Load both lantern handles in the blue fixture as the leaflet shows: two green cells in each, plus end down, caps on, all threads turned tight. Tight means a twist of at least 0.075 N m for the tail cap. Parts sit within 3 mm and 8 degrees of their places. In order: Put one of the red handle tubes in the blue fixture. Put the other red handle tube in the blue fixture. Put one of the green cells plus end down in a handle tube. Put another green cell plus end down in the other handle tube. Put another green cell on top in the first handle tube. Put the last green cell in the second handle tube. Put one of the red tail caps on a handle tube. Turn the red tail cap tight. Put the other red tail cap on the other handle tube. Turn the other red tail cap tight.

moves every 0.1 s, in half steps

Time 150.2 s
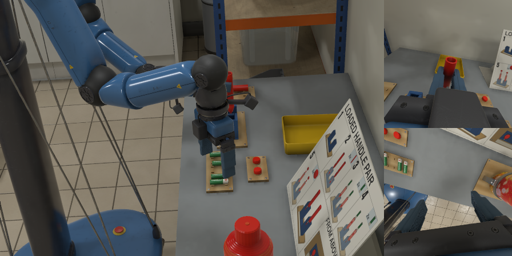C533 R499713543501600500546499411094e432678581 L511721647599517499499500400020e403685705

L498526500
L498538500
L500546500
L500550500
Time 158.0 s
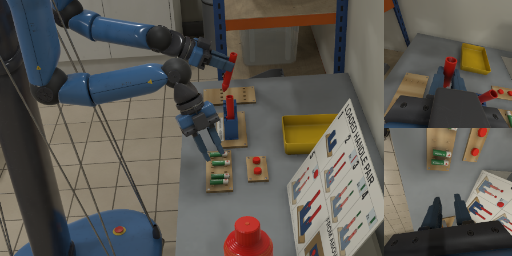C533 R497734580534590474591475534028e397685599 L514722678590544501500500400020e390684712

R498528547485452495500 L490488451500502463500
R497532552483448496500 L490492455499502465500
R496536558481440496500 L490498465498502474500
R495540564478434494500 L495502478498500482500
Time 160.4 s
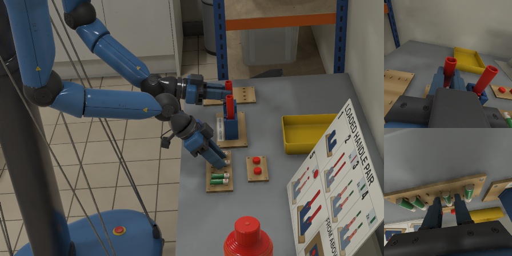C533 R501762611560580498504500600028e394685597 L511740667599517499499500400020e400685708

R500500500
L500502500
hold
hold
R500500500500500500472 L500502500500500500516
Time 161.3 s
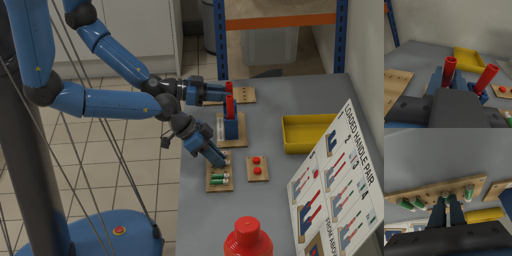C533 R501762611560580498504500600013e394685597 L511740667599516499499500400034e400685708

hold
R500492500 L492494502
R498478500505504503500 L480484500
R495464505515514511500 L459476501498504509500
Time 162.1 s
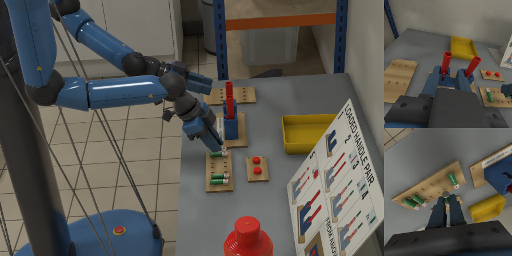C533 R499751615545589506529479593013e396685597 L495732667592537491491497400036e385682722

R494470522525524519500 L449484492498516537500
R495470524527526523500 L445484493496516540500
R494468528530528524500 L439482493497516542500
R493464532530530524500 L435482491497518544500
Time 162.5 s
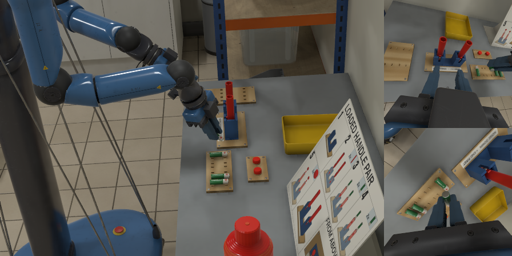C533 R498744621532593518551467579013e400685598 L483728666575562480481491402036e376679727

R494460540535534527500 L435482493497518544500
R496456548542538532500 L440482495496518540500
R499456553544542534500 L454488496498514529500
R504458554544542535500 L471494496500508518500
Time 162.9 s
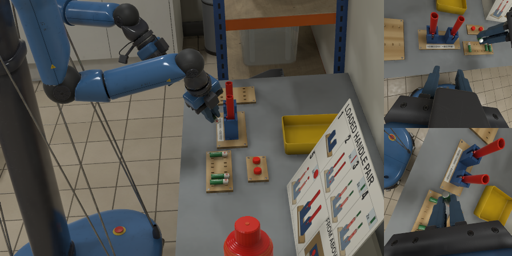C533 R497736629520591535575463554013e407685599 L471725665554579470473483405036e372678726

R508460558544542535500 L487498499500502510500
R513462559544542534500 L498500500499500504500
R517464558544542534500
R522468557544542534500
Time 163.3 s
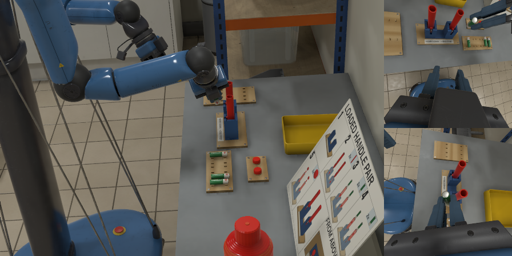C533 R500726644513578562597476509013e413685600 L468724664548582469472481406036e372678725

R527474551541538530500
R530482545536534527500
R525488529525526519500
R514494517515516511500
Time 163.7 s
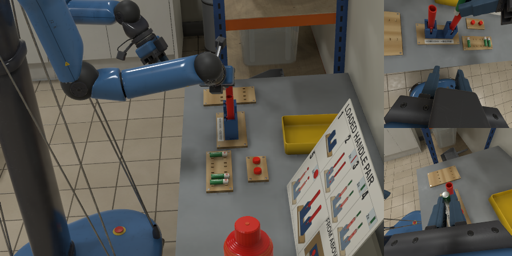C533 R506722653516562577598498481013e417684600 L468724664548582469472481406036e372678725

R506498509507506505500
hold
hold
hold
hold
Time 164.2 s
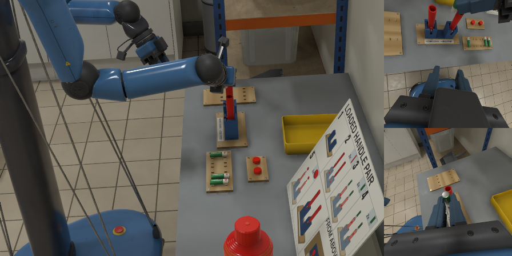C533 R507722654517560578598501478013e417684600 L468724664548582469472481406036e372678725

R503500514
R506500529
R511500543
R511504551
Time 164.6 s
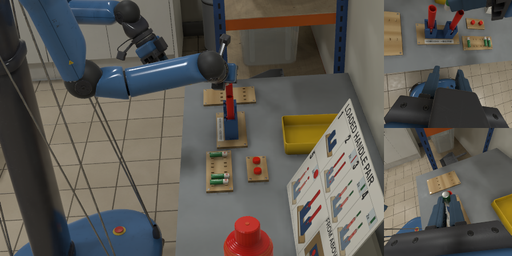C533 R508722660517560578598501478013e419683601 L468724664548582469472481406036e372678725

R509508543500502500500
R506512527
R503516512
R500518502
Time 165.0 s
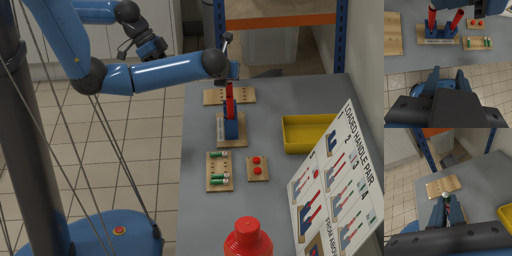C533 R510725667518560578597501478013e422683603 L468724664548582469472481406036e372678725

R500516500
R500514500
hold
hold
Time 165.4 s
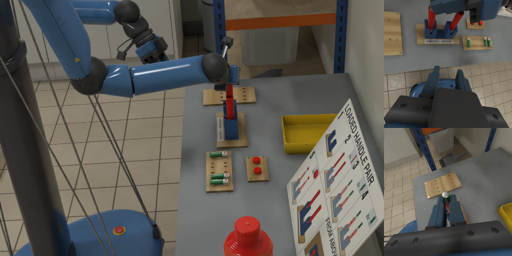C533 R510727667518560578597501478013e422683603 L468724664548582469472481406036e372678725

hold
R500500500500500500515
hold
hold
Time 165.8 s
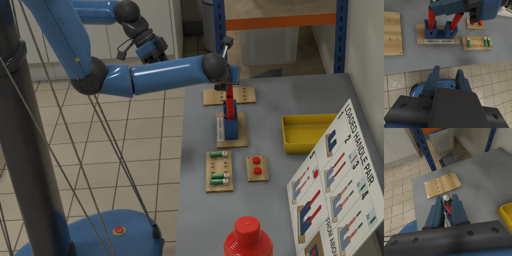C533 R510728667518560578597501478027e422683603 L468724664548582469472481406036e372678725

hold
hold
hold
R496494493500498498500
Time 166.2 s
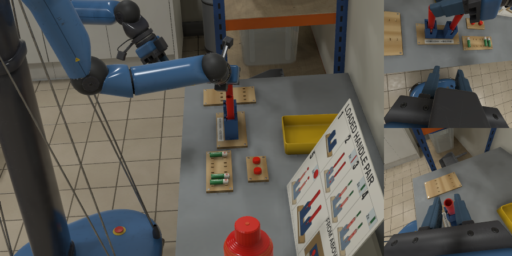C533 R510727667518560578598500478028e422683603 L468724664548582469472481406036e372678725

R494486481497496497500
R490484465488486490500
R485486450471472478500
R480494443460462468500
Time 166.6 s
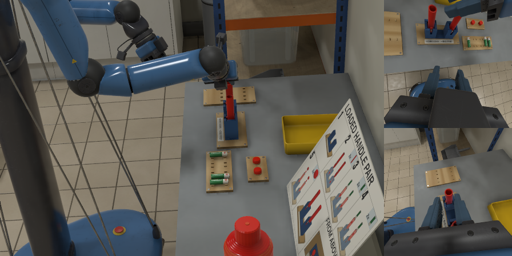C533 R507724658515569571599486494028e420683602 L468724664548582469472481406036e372678725

R477506440456458466500
R476516438456456465500
R475524440456454465500
R476532444456456465500
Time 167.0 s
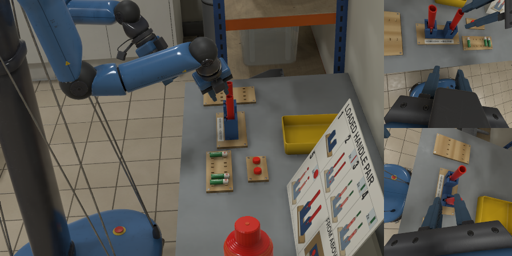C533 R502728645515586549587465534028e415684601 L468724664548582469472481406036e372678725

R478536445456456465500
R480538447456458466500
R481540451456458466500
R484544456456458465500
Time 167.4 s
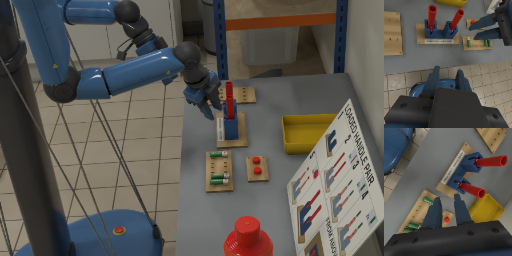C533 R497737634527593525560463571028e406685600 L468724664548582469472481406036e372678725

R485546458456456465500
R488546462456456465500
R490548465456458465500
R492548471458460466500
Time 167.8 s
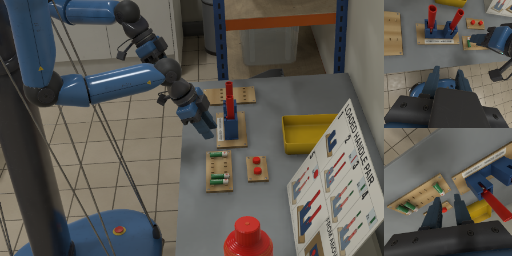C533 R495748625546589506524482595028e394685596 L468724664548582469472481406036e372678725

R495544477463464469500
R496536482470470476500
R496524491480480484500
R499512496490490490500
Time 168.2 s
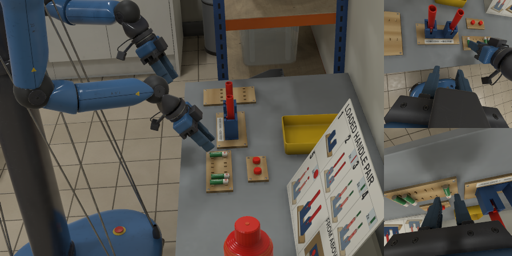C533 R494754622559580499503499600028e389684593 L468724664548582469472481406036e372678725

hold
hold
hold
R506508499
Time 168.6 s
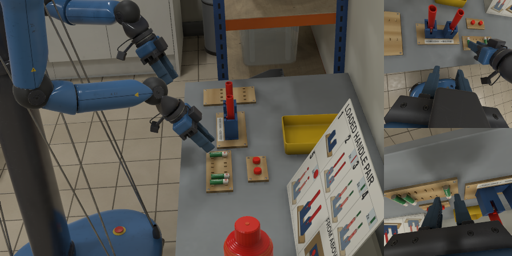C533 R494755622560580499502500600028e388684593 L468724664548582469472481406036e372678725

R514518497
R520526498
R525528501
R520524500
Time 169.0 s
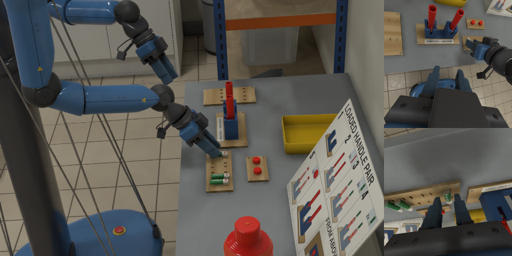C533 R499761622560580499502500600028e393685595 L468724664548582469472481406036e372678725

R512514499
R504506499
hold
R500500500
